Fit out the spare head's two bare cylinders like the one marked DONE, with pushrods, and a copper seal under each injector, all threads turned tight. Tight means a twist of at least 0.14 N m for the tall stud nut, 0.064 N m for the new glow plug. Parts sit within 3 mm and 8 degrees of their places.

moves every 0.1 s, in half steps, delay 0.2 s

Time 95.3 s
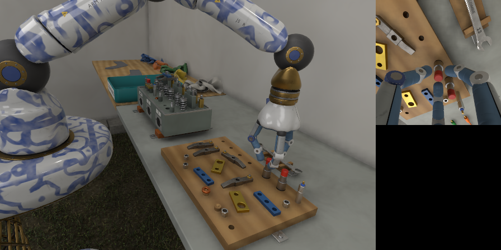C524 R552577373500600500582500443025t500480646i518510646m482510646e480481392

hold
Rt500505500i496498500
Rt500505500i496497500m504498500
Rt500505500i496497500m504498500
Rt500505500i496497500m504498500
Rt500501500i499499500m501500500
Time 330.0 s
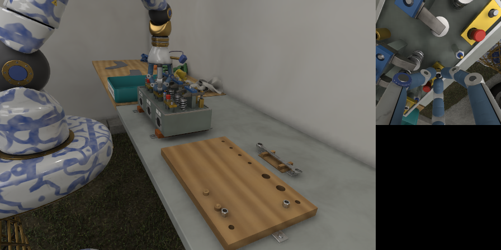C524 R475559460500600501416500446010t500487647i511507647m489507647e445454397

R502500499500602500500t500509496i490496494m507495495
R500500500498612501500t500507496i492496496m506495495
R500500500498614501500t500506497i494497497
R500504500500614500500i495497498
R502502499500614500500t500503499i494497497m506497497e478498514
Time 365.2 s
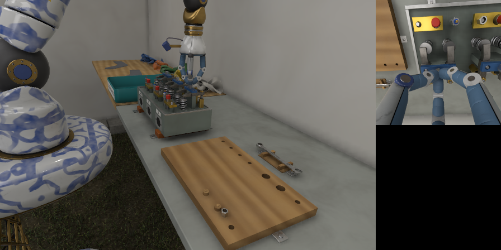C524 R502549450500600500524500597001t500493644i509504645m492505644e445455401

R502504499500614500500
R502504499499614498500
R502504499500614500500
R502504499500614500500
R502504499500614500500
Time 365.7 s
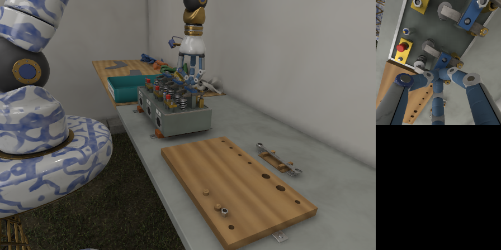C524 R502549450500600500596500529001t500493644i508504645m492504644e442455404

R502504499497614499500
R502504499497614499500
R502504499500614500500
R502504499500614500500
R502504499498614501500
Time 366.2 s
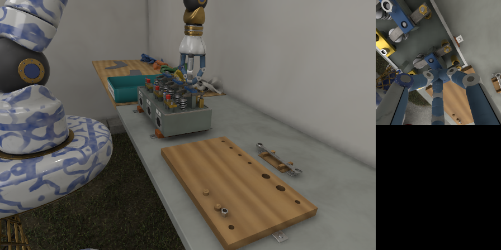C524 R502549450500600500573500432000t500493644i507504645m491504644e439456409

R502504499497614499500e481510528
R502504499499606498500
R500504500499566498500
R502504499500526500500
hold
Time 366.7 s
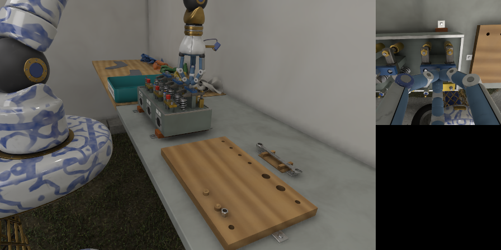C524 R502549450500600500480500402000t500493644i507504645m491503644e435458414

hold
R500500500500500500500
hold
hold
hold
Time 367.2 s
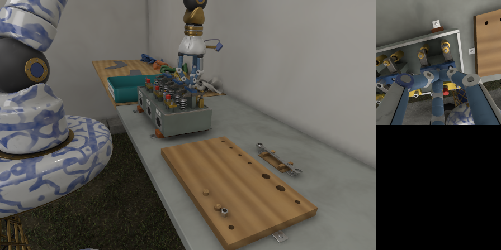C524 R502549450500600501469501405000t500494644i507505645m492504644e434458415

R502502499500496500500
R502504499498490501500t500503498i494496496m507497496
R502504499498470501500t500496500i501500499m500501499
R502504499500444500500t500491502i507503502m495504502
R502504499500416500500t500490503i508504503m493505503
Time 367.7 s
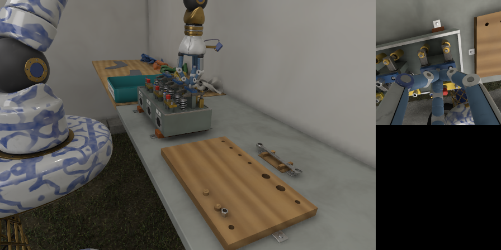C524 R502549450499600500474500403000t500493644i507505644m492504644e435458415

R500502500500396500500t500489503i507504502m493506503
R500500500502388499500t500493502m495505502
R500500500502386499500t500498500m498501500
R500500500500386500500t500501500m500499500
R500500500500386500500
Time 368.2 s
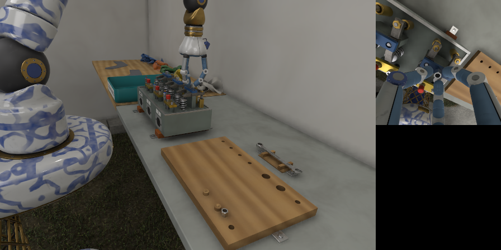C524 R503549450500600500555500416020t500481647i515508646m484510647e438457410

R500498500501388502500t500502500m501499500
R500498500501386502500
R500500500500386500500
R500500500500388500500
R500500500501388502500
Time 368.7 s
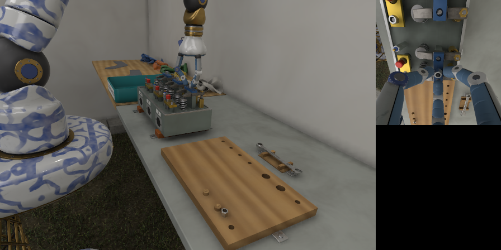C524 R503549450500600500600500505018t500483647i515509646m485508647e442456406

R502500499501386502500
R502500499500386500500
R500498500502386499500
R499500498501386502500
R499500498501386502500e509500491
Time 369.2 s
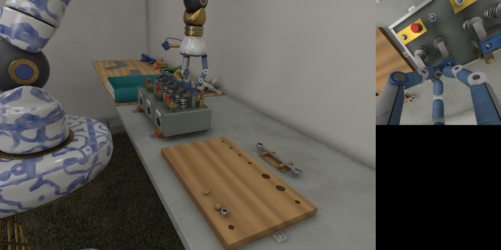C524 R503549450500600500547500588018t500483647i515509646m485508647e445455401

R500500500500388500500
R500500500500386500500
R500500500500386500500
R500500500501386502500
R498500501501386502500
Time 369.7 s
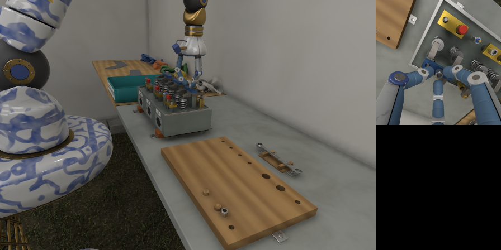C524 R503549450500600500447500585018t500483647i515509646m485508647e448455398

R500500500503386501500
R500498500502388499500
R500498500502394499500
R500500500500432500500
hold
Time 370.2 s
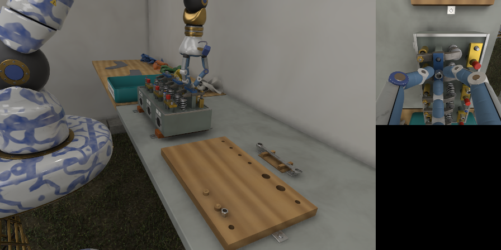C524 R503549450500600500400500499018t500483647i515509646m485508647e452456394

hold
hold
Rt500505500i496498500m505498500
R500500500500502500500
R500500500500504500500t500505500i496498500m505497500
R500500500500508500500t500505500i496498500m501500500
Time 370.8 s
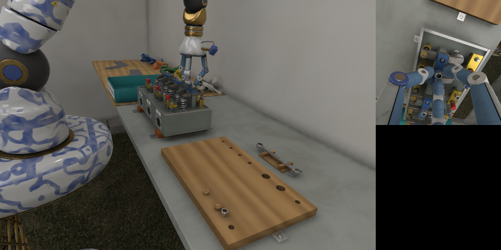C524 R503549450500600500402500479017t500484647i515509646m485508647e453456393

R500500500500528500500t500501500i496498500m500500499
R500500500500552500500t500502499i498499499m504497498
R499500498500580500500t500506496i494496496m510493495
R500500500500602500500t500509495i490494493m513491493
R500500500500612500500t500510495i489494493m513492493
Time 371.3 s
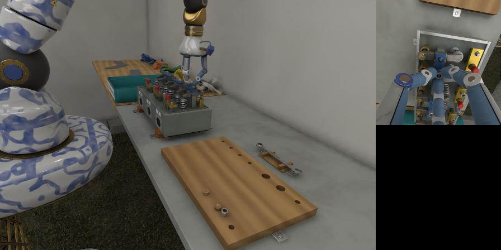C524 R503549450499600500400499499010t500488647i511506647m488508647e453456394

R500500500497614499500t500507497i492497496m509494495
R501504497497614499500t500502499i496498498m505497497
R501504497500614500500t500502499i495497497m506497497
R501504497500614500500t500503499i493497497m507496496
R502504499498612501500t500504498i492496496m508495495
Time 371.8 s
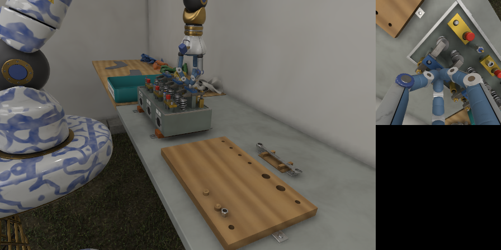C524 R503549450500600500444500583000t500494644i509505645m493504645e449455397

R500504500498614501500i491495495m509494494
R500504500500614500500t500505497i490495494m510494494
R502504499500614500500t500506497i490494494m511494494e483502520
R502504499498614501500
R502504499498614501500
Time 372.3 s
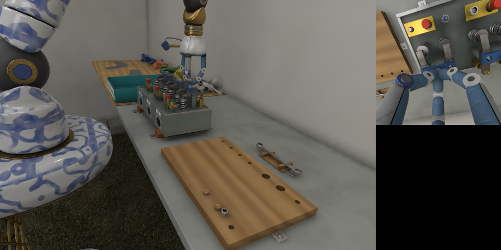C524 R502549450500600500543500590000t500493644i508504645m493504645e446455401

R500504500499614498500i490495494m511494493
R500504500499614498500
R500504500500614500500
R502504499500614500500
R502504499500614500500
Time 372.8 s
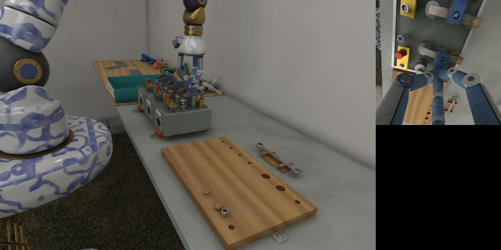C524 R502549450500600500600500509000t500493645i508504645m493504645e442456405

R500504500498614501500
R500504500498614501500
R503504501499614498500
R502504499499614498500
R503504501499614498500e483510527
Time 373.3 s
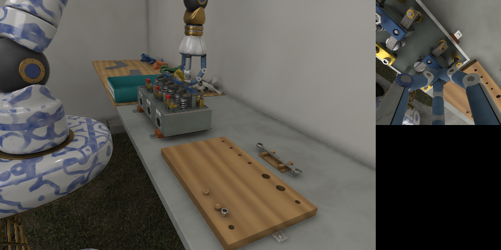C524 R502549450499600500558501419000t500493645i508504645m493504645e439457409

R503504501498606501500
R503504501498568501500
hold
R502504499499504498500
hold
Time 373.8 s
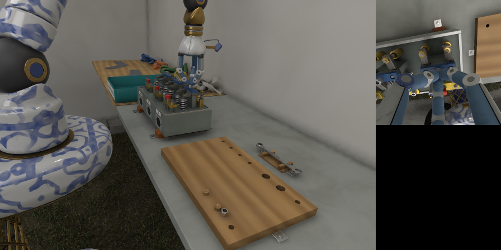C524 R502549450499600500472500404000t500494645i507504645m493504645e435458415

hold
R500500500500500500500
hold
hold
hold
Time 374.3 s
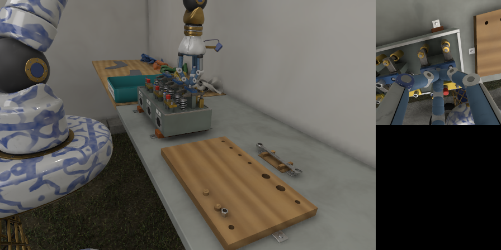C524 R502549450500600500469500405000t500493645i508504645m493504645e435458415

R502502499500496500500
R504504498500490500500t500503498i493496496m508496495
R504504498500470500500t500497500i500500499m500500498
R502504499500444500500t500491502i506503502m494504501
R503504501500416500500t500490502i507504502m493505501
R500502500500396500500t500489503i507504502m493504502
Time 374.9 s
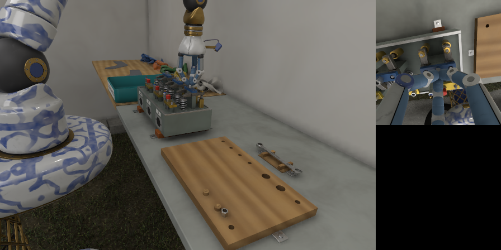C524 R502549450500600500479500402000t500493644i507504644m492504645e435458414

R500502500500386500500t500491502
R500500500500386500500t500497501m498501501
R500500500500388500500t500501500
R500500500501388502500
R502498499501386502500
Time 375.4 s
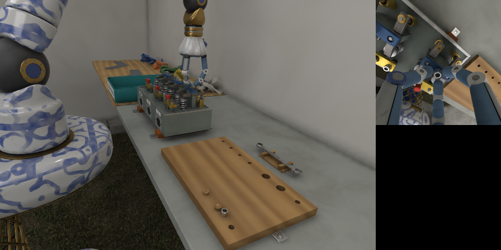C524 R503549450500600500564500423020t500480647i515508646m485508646e439457409

R502498499503386501500
R500500500502386499500
R500500500500386500500
R500500500500386500500
R500500500501386502500
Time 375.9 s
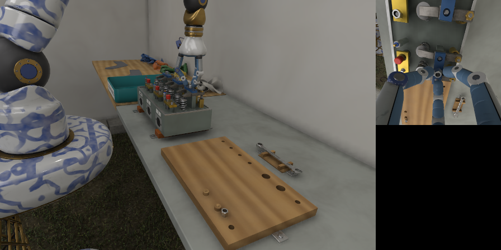C524 R503549450500600500599500516019t500483647i515509646m485509647e443455404

R499500498501386502500
R500500500500386500500
R500500500500388500500
R500500500500388500500e509500491
R500500500501386502500
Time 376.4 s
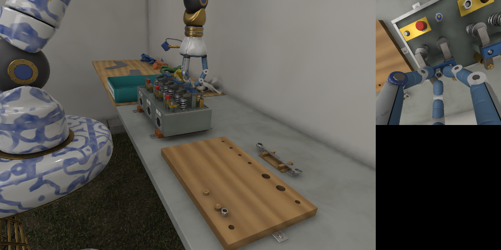C524 R503549450500600500536500593019t500483647i515509646m485509647e446455400

R498500501501386502500
R500500500500386500500
R500498500502386499500
R500498500502386499500
R501500497501386502500
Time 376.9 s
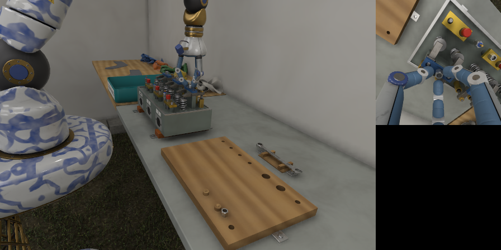C524 R503550450499600500439500579019t500483647i515509646m485509647e450456397

R499500498501386502500
R500500500500394500500
R500500500500434500500
R500500500500474500500
hold
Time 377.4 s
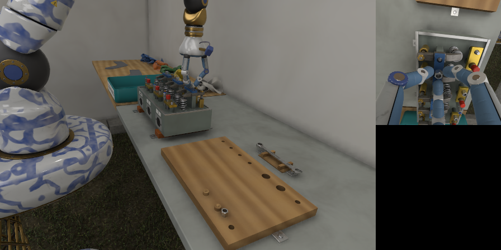C524 R503549450499600500401499489019t500483647i515509646m485509647e453456393

hold
R500500500500502500500t500503500i498499500m503499500
R500500500500504500500t500505500i496498500m505498500
R500500500500506500500t500505500m505497500
R500498500500508500500t500505500i496498500m505497500
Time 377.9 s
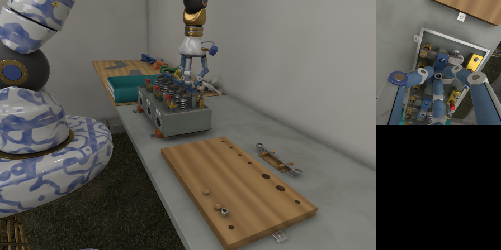C524 R503549450499600499403499478018t500483647i515509646m485508647e454456393

R500500500500528500500t500505500i496498500m501499500
R502500499500552500500t500500499i496498500
R500500500500580500500t500503499i498499499m505497498
R500500500500600500500t500507496i493496495m510493494
R500500500499612498500t500511495i488493492m515490491
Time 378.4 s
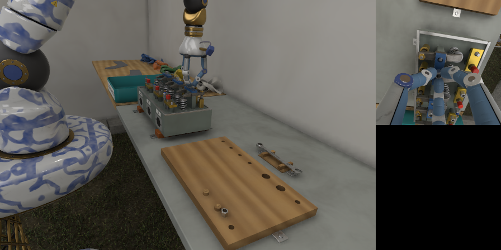C524 R503549450499600500400499499010t500488647i511506647m488508648e453456393

R500500500499614498500i487493492
R500504500498614501500t500504498i494497497m507495496
R502504499498614501500i494497497m507496496
R502504499498614501500t500503498i493496496m508495495e483500520
R502504499500614500500t500504498i491495495m509494495
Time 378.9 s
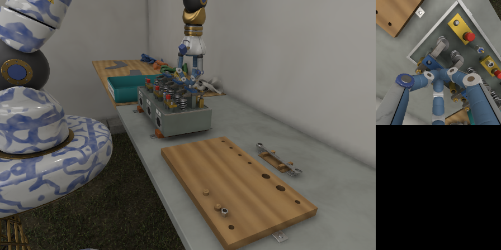C524 R502549450500600500444500583000t500494644i508504645m493504645e449455397

R502504499499612498500t500505497i490495494m510494494
R501504497497612499500t500506497i489494494m511494493
R501504497498614501500
R501504497500616500500
R499504498500614500500m511494493
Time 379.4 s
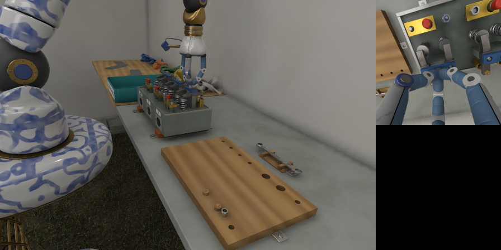C524 R503549450500600500542500591000t500494644i508504645m493504645e445455401

R500504500498614501500
R500504500498614501500i489494493
R500504500499614498500
R500504500499614498500
R500504500500614500500
